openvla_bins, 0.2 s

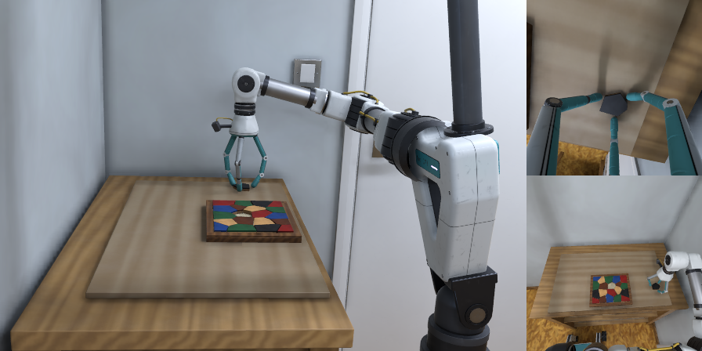R -60 25 1680, -4 97 25, 18 -24 95, 54, tips 0 -33 199, 29 17 200, -29 17 199. Base. Camera 476, 4 -97 -25

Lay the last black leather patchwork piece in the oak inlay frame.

128 128 128 128 128 128 65 128 132 128 125 126 129 131 126 128 128 128 128
